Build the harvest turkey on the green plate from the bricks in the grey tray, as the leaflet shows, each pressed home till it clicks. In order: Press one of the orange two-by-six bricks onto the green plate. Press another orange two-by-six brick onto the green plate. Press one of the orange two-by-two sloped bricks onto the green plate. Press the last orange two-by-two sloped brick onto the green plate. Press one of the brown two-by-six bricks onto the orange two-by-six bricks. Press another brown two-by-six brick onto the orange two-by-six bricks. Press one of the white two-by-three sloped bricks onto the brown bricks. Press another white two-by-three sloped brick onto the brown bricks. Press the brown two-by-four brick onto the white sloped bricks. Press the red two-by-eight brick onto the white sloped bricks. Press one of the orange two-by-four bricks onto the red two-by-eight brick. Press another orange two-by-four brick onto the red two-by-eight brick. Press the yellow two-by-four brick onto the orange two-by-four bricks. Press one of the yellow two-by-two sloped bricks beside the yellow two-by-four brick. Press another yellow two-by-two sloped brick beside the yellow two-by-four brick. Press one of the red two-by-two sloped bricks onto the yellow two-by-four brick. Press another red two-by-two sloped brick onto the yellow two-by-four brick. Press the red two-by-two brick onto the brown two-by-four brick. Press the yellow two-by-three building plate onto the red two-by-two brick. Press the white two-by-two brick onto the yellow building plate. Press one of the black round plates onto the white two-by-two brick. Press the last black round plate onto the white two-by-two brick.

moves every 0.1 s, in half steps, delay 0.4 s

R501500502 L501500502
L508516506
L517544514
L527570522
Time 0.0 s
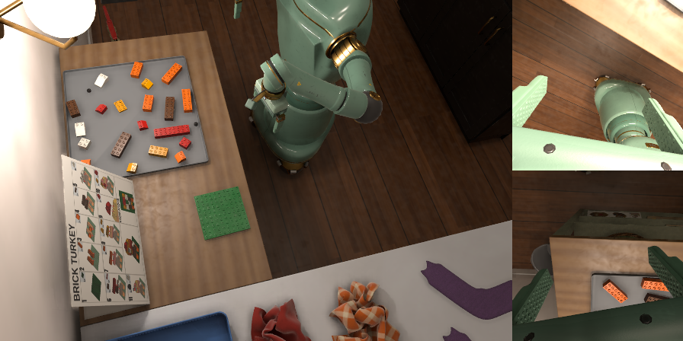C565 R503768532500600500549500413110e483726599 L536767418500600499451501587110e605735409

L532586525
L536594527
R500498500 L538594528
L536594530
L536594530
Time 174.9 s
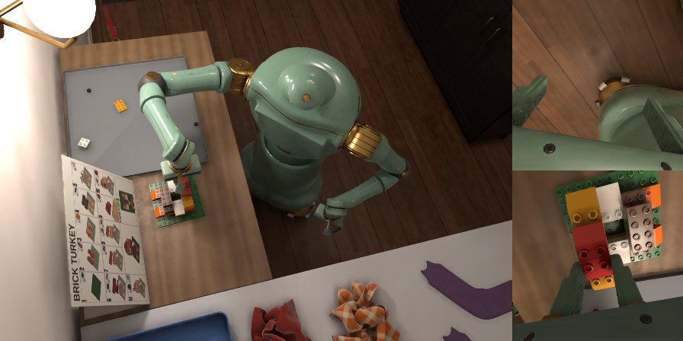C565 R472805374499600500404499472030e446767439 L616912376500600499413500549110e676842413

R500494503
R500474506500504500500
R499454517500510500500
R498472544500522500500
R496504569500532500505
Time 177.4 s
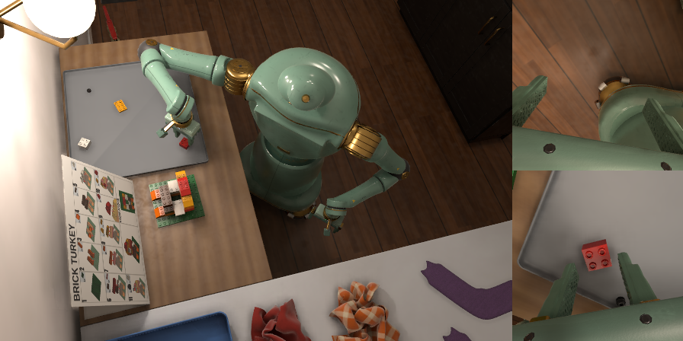C565 R469822423500600501415500553046e438783486 L616911376500600499413501549110e676842413

R500510500
hold
hold
R501500502500500500460
R501500502500500500460
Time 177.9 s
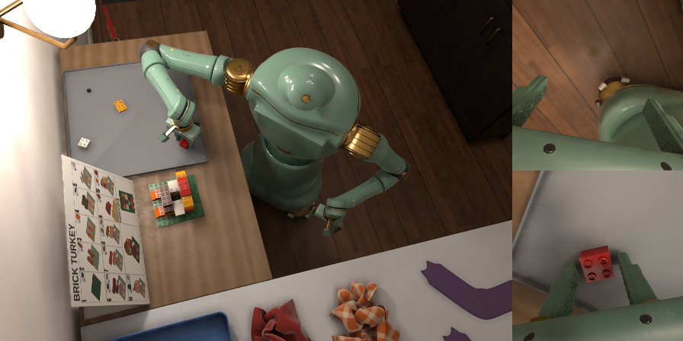C565 R470829423500600501414500552046e439785487 L616911376500600499413501549110e676842413

R500498500500500500462
hold
R500494500
R499470498500504500500
R495442494500512500500
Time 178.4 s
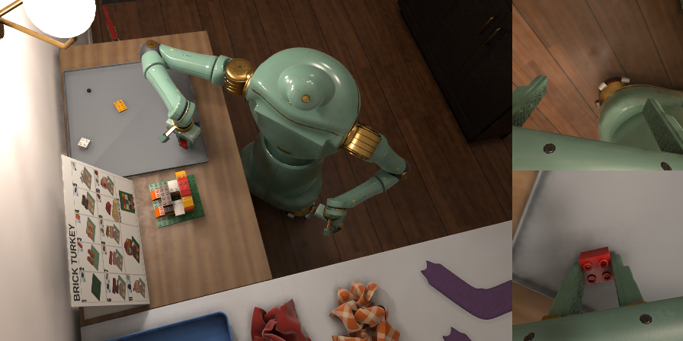C565 R470829423500600501414500552030e439786487 L616911376500600499413501549110e676842413

R481432472500522500500
R464438446500528500500
R451458428501532502500
R448476418501532502500
R453486409498532501500
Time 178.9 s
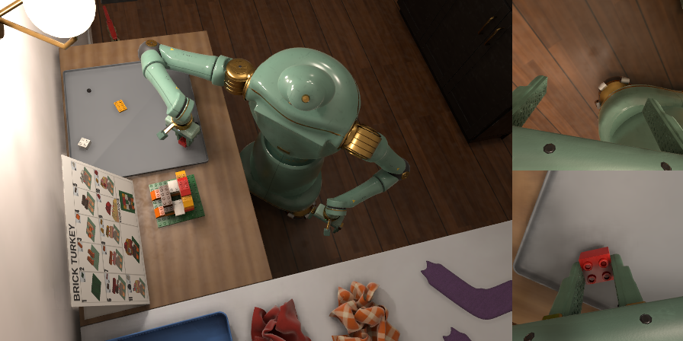C565 R468820422500600500418500557030e438783483 L616911376500600499413501549110e676842413

R462490404497532503500
R479490399500532503500
R496488398500532503500
R509490397497532503500
R517492401497532503500
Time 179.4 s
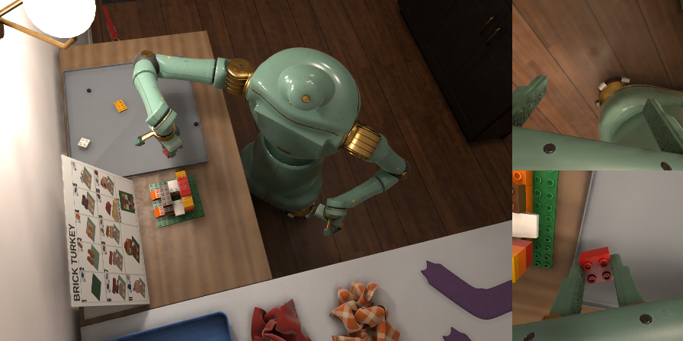C565 R456812400501600501438500579030e437779463 L616911376500600499413501549110e676842413

R516504418498526501500
R513512439498520501500
R507512468498512501500
hold
hold
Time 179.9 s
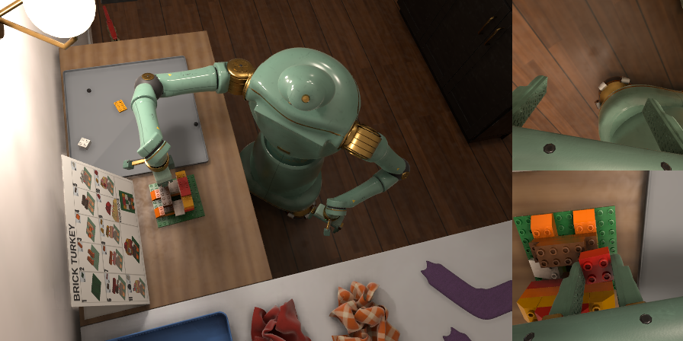C565 R457809373500600501464499593030e444776438 L616911376500600499413501549110e676842413

hold
R502504499
R503508497
R503508497
R502508499
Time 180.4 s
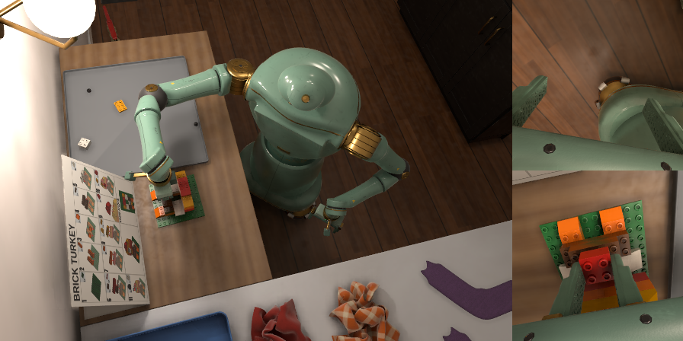C565 R458811367500600501471499596030e446777434 L616911376500600499413501549110e676842413

R500506500
R498504501
R500502500
R503502500
R503504503
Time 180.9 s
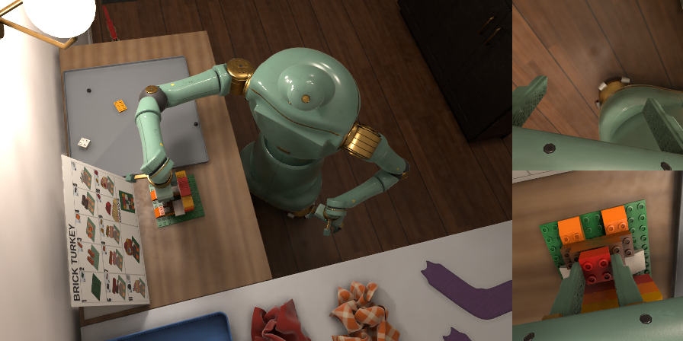C565 R458813366500600501471499596030e446778434 L616911376500600499413501549110e676842413

R501504504
hold
R500504500
R500508500
R500514500
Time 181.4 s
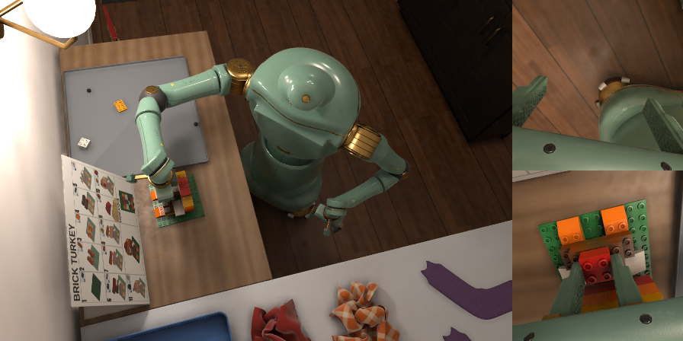C565 R458814366500600500471500596030e446779434 L616912376500600499413500549110e676842413

R498520501
R498520501
R498520501
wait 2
R500510500
R500500500500500500514
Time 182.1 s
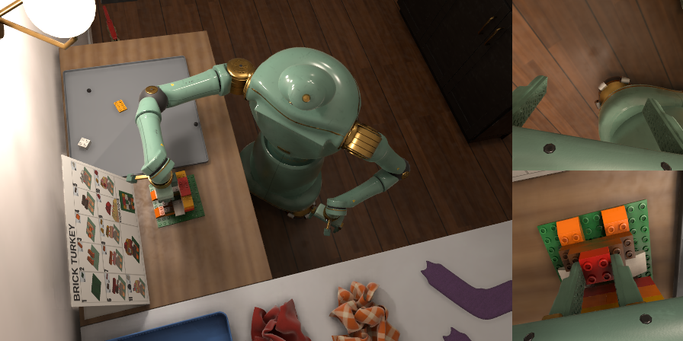C565 R458815366500600500471500596030e446779434 L616912376500600499413500549110e676842413

R500498500500500500511
R500492503
R498468507500504500500
R493448514500508500500
R478458542500518500500
R461480574500530500503e472488572
R452498589500534500500e470496587
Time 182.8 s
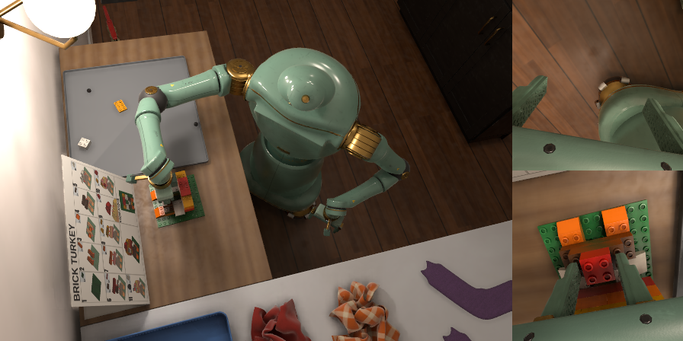C565 R458814366500600501471499596041e446777434 L616911376500600499413501549110e676842413

R452508591500534500500
R452514591502534499500
R451514590502534499500
R451512590502534499500
R452514591503534500505
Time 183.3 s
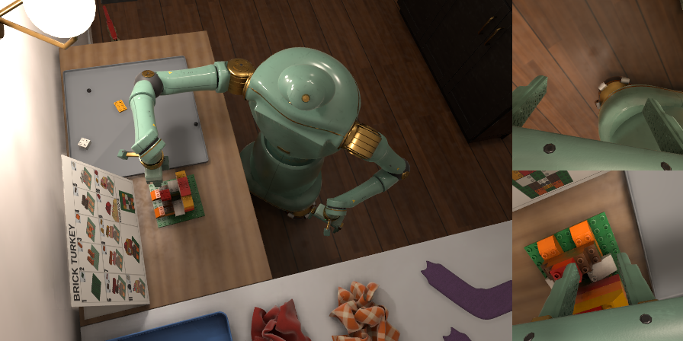C565 R449807382500600500495500600044e439775453 L615911376500600499413500549110e676842413

R452514591501534502500
R452514591500534500500
R452512591502534499497
R452512589503534500500
R452512589501532502500
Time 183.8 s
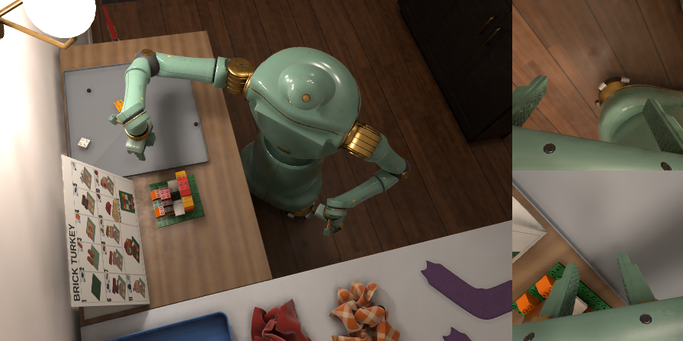C565 R436811407500600500527500596049e437780478 L616911376500600499413500549110e676842413

R451514590500532500500
R451514590500534500500
R452512589501534502500
R454512587501534502500
R455516586502532499500
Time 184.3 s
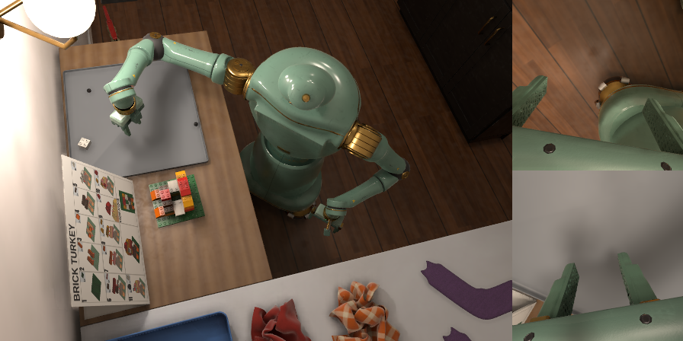C565 R422814432500600500556500583046e442784499 L616911376500600499413500549110e676842413

R464522571502528499500e519512534
R474526549501522502500e515514524
R487516525
R497504508
hold
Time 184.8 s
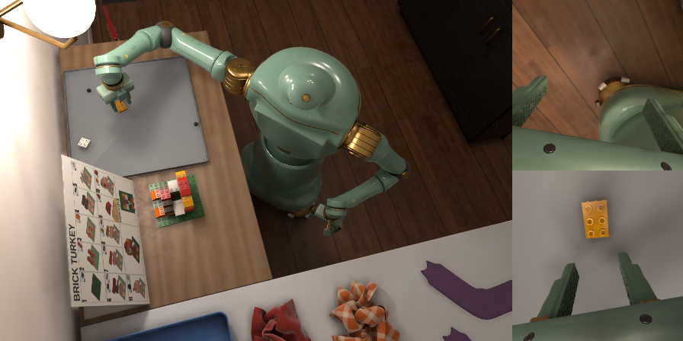C565 R410818456501600500579499561046e449786512 L616911376500600499413500549110e676842413

hold
hold
R500498500500502500500
R502504499
R499516496500502500500
R497526497
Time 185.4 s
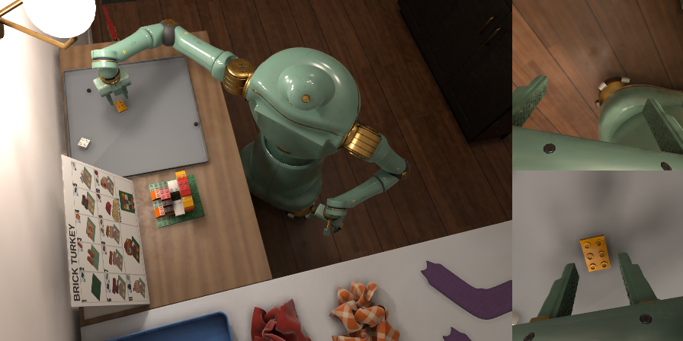C565 R407821461500600501583500555046e450787514 L616911376500600499413501549110e676842413

R499534498
R501532502
R501522502
R500512500
R501506502
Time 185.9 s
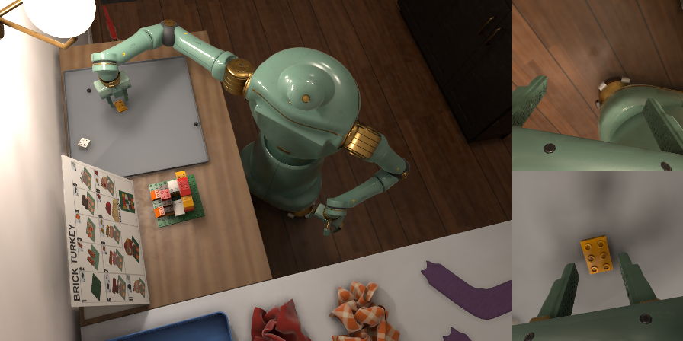C565 R406826460500600501584499554046e451788514 L616911376500600499413501549110e676842413

R501502502
hold
R500500500
R500500500500500500460
R500498500500500500460
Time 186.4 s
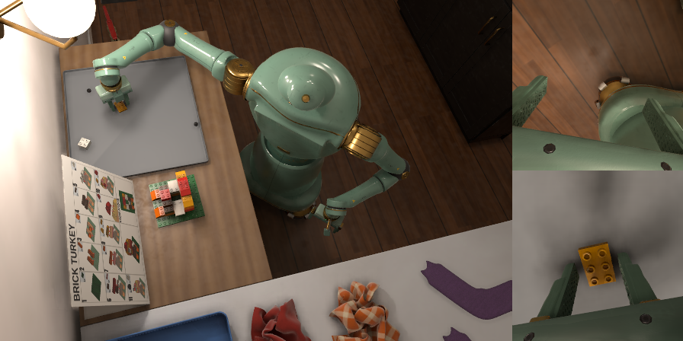C565 R407831460500600501584500554046e451789515 L616911376500600499413501549110e676842413

R501498502500500500462
hold
R502496499
R503474492500494500500
R510452481500488500500
R526452454500478500500
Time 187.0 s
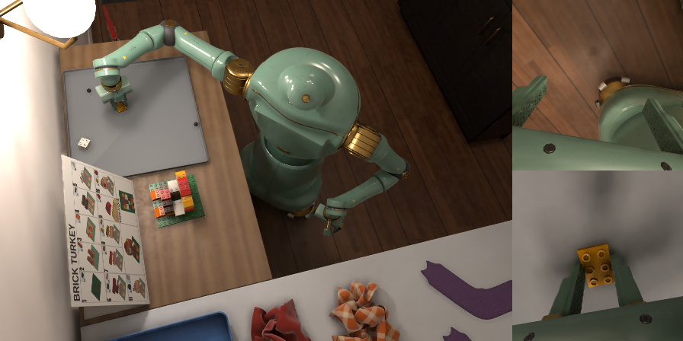C565 R407831460500600501584500554031e451789515 L616911376500600499413501549110e676842413

R539464429500470500500
R544474417500468500500
R546480413500466500500
R548482411499466498500
R548482411499466498500
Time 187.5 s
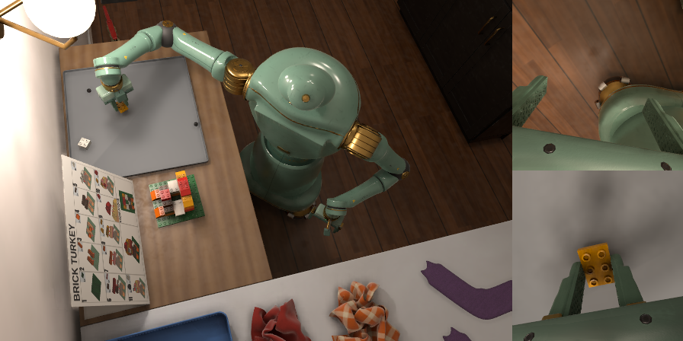C565 R412821450500600501574500567031e448786509 L616911376500600499413501549110e676842413

R546482413500468500500e475484434
R546482413500468500500e480480428
R546482413499466498500e484480429
R546484413499466498500
R546482413498468501500
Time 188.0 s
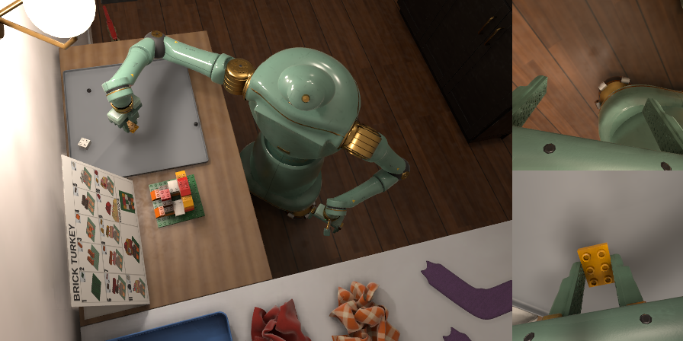C565 R425816426500600501549499587031e440783492 L616911376500600499413501549110e676842413

R546482413498468501500
R546482413499466498500
R546482413499466498500
R546482413498466501500
R546482413498466501500
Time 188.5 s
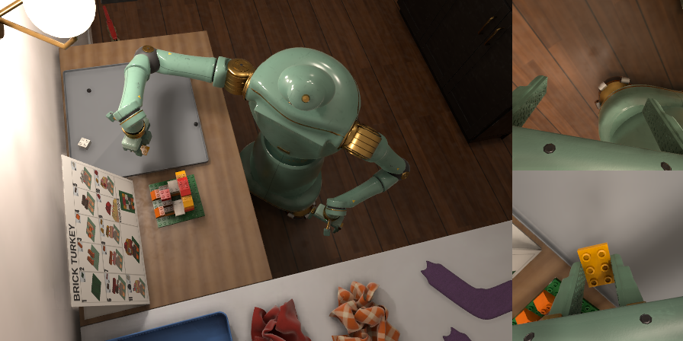C565 R437812401500600501520499598031e437778470 L616911376500600499413501549110e676842413

R545484414497468500500
R544488417497468500500
R538498430498472501500
R526508451498480501500
R513508475499490498500
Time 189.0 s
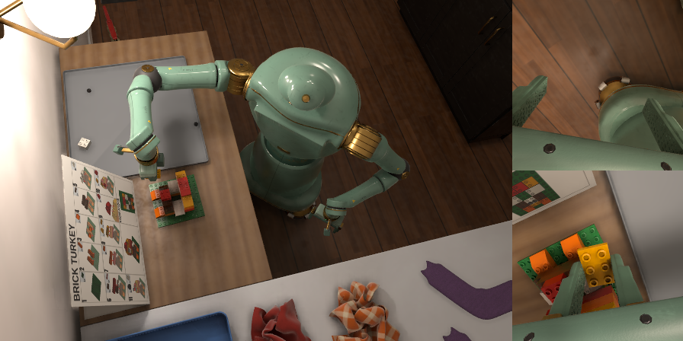C565 R450807377500600501487499599031e442772445 L616912376500600499413501549110e676842413

hold
R500500500
hold
hold
R500508503
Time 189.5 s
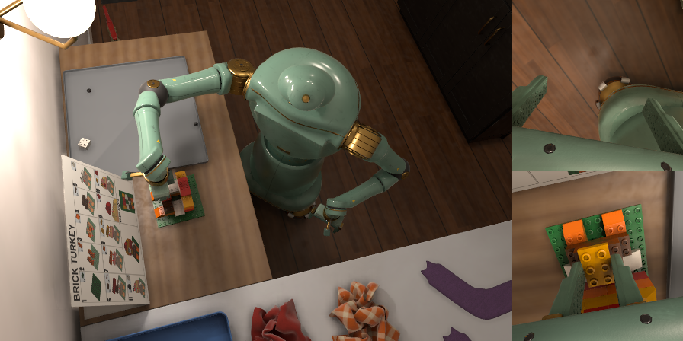C565 R456808365500600501472499596031e447771434 L616911376500600499413501549110e676842413

R500514503498498501500
R498512501
R499504498500500500500
R500502500
R503502500
R503504503
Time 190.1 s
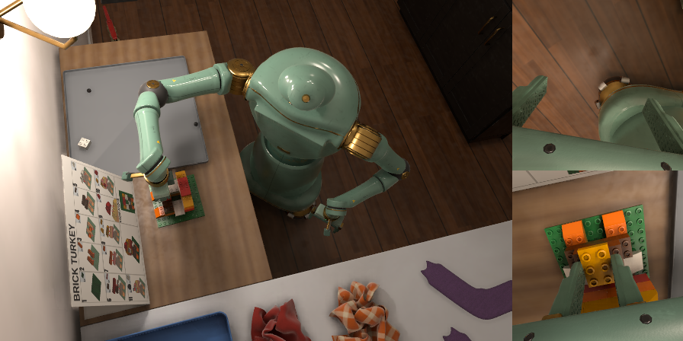C565 R456810365500600500471500596031e446772435 L616912376500600499413501549110e676842413

R501504504
hold
R500504500
R500510500
R500514500
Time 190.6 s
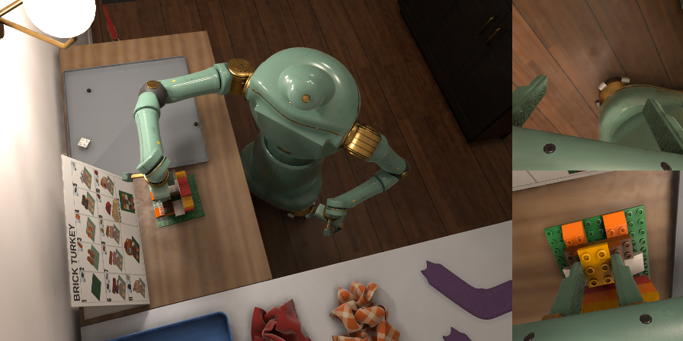C565 R456811365500600500471500596031e446773435 L616912376500600499413501549110e676842413

R498520501
R498520501
R498522501
hold
hold
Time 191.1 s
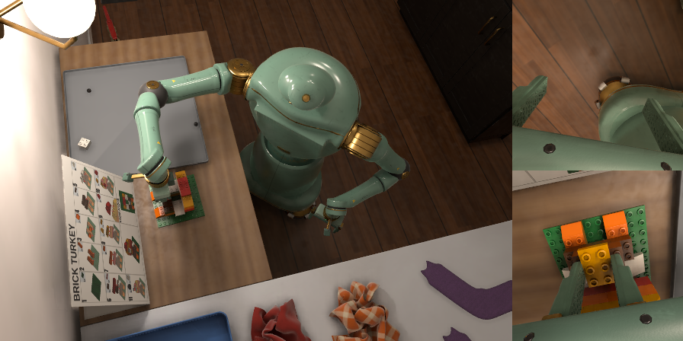C565 R456812365500600500471500596031e446773435 L616911376500600499413500549110e676842413

R500510500
R500500500502500499514
R500498500502500499510
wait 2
R500494503500502500500
R494474508500510500500
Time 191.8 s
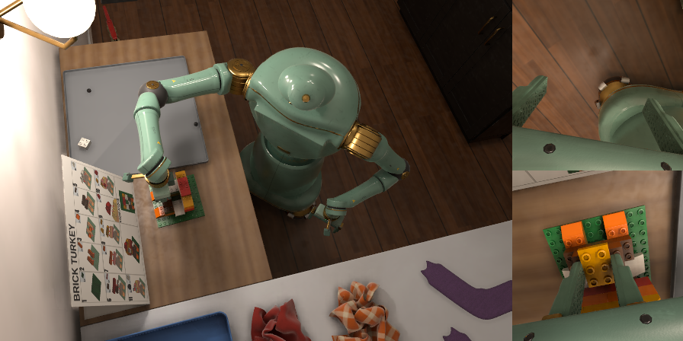C565 R456812365500600500471500596044e446773434 L616912376500600499413501549110e676842413

R486456517500522500500
R467466542500540500500
R448490566500554500504
R439506576500562500500
R438514578500564500500
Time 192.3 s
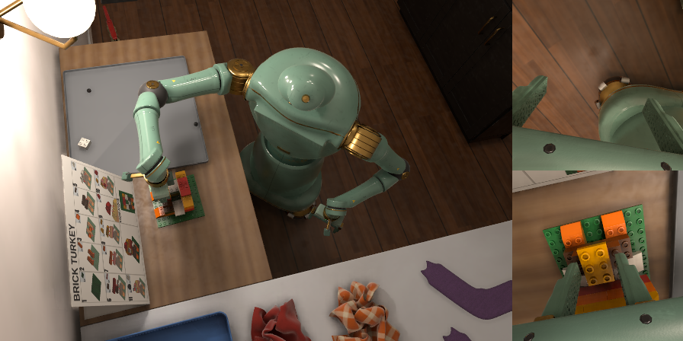C565 R455808366500600500476500597041e446770436 L616911376500600499413501549110e676842413

R436516573501564502500
R435516572503562500500
R433516569502562499500
R429516564500564500504
R422516559501564502500
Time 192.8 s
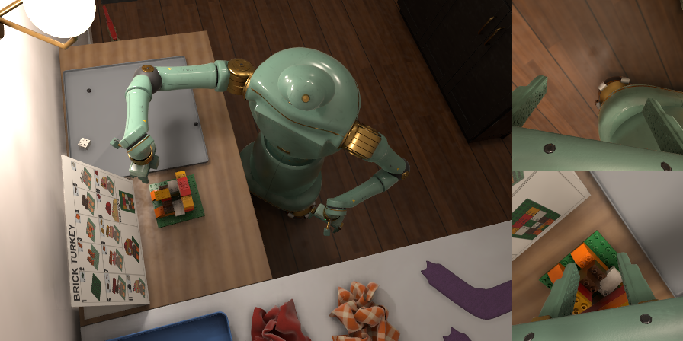C565 R440807384500600500530500595045e439774455 L616911376500600499413500549110e676842413

R419516554500562500497
R417516548500562500500
R415516542501562502500
R412516539501562502500
R409514536501562502500
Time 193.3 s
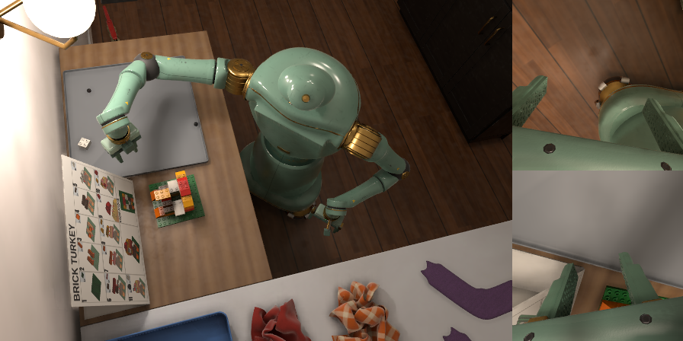C565 R420812402500600500580500560047e437779469 L616911376500600499413500549110e676842413

R410516533501564502500
R413518530501562502500
R430524523500550503500
R452526515500538503500
R475516508500522503500
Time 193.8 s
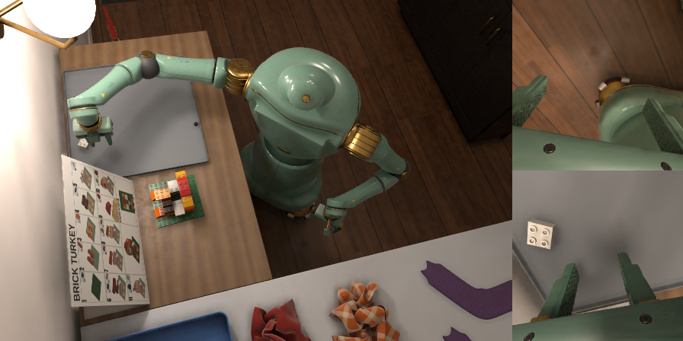C565 R396816413501600501600499504046e437780468 L616911376500600499413501549110e676842413

hold
hold
R500498500
R500500500
R499510498
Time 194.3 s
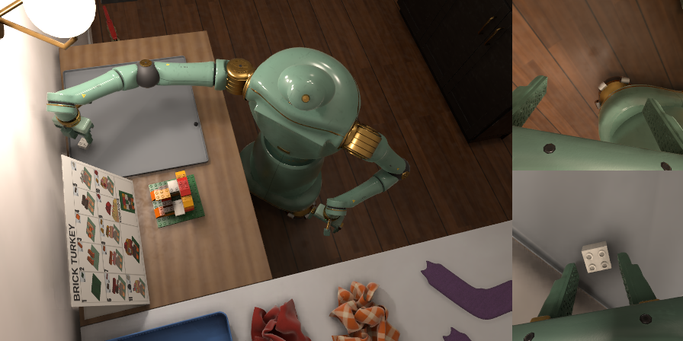C565 R382822418500600500595500468046e437781462 L616911376500600499413501549110e676842413

R499520496
R500528497
R500528500
R500520500
R500510500
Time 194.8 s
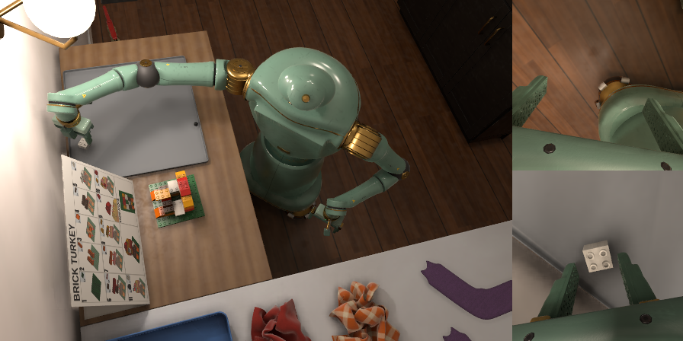C565 R381823418500600500595500468046e437783462 L616911376500600499413501549110e676842413

R501504502
R501500502
hold
R500498500500500500460
R500498500500500500460
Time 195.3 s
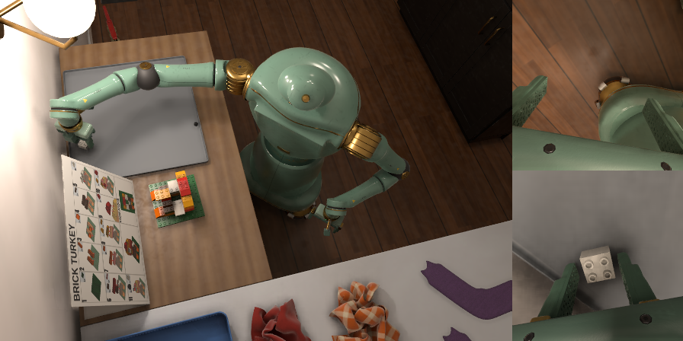C565 R381829418500600501595500468046e437785462 L616911376500600499413501549110e676842413

R500498500500500500460
hold
R503494500
R512470495500496500500
R525448489500492500500
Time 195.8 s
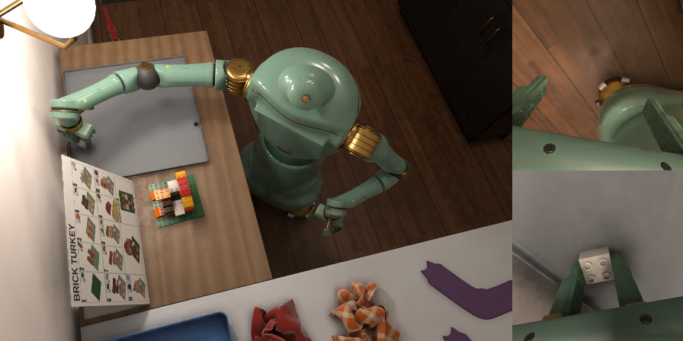C565 R381829418500600501595500468030e437785462 L616911376500600499413501549110e676842413

R554448477500486500500
R582460461502482499500
R596470455500480497500e500488518
R599476452500480497500
R597478450500480497500
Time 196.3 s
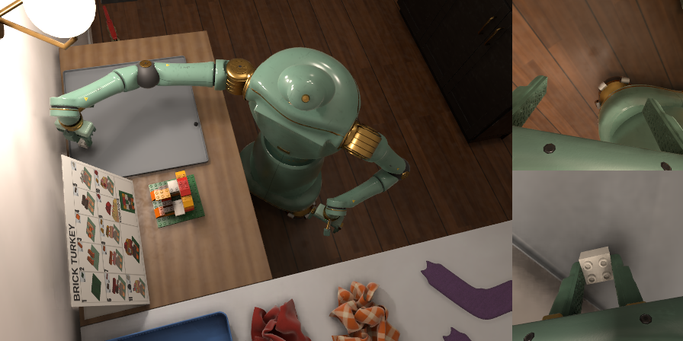C565 R385822416499600500596501472030e437782465 L616911376500600499413501549110e676842413

R595478447499480498500e501486483
R595476445499480498500
R595476442500480497500
R591476437500480497500
R586478434500480500500
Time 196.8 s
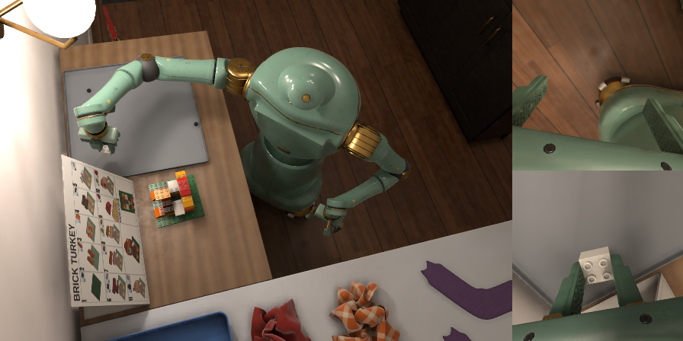C565 R411814402499600501600501491030e437779466 L616911376500600499413501549110e676842413

R584476432500480500500
R583476431499480498500e521474432
R582478429499480498500e526470432
R580480431499482498500
R567492442500484500500
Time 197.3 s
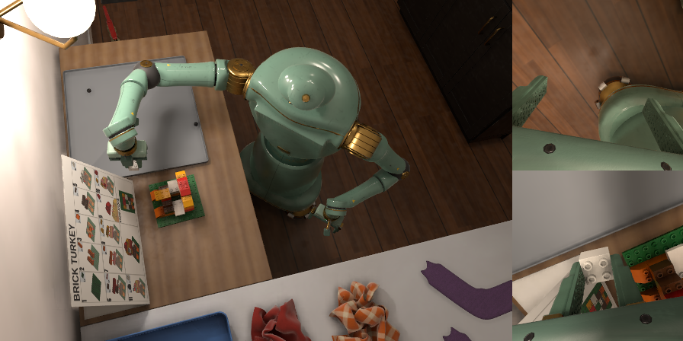C565 R435808385499600501600501510030e440775451 L616911376500600499413501549110e676842413

R550506457500486500500
R527508476
R509502495497498500500
hold
R498498501
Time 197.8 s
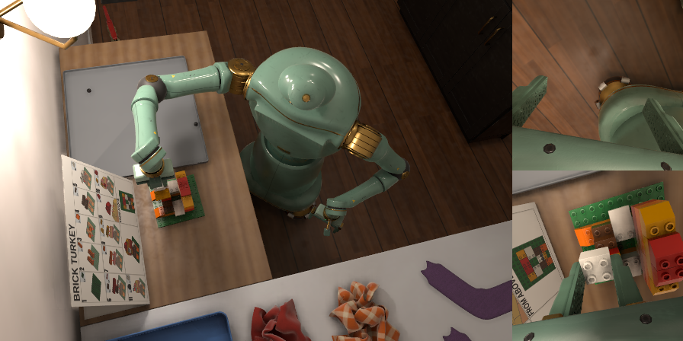C565 R456804368500600501596500527030e447770434 L616912376500600499413501549110e676842413

hold
hold
R500506503
R498512501
R499510498
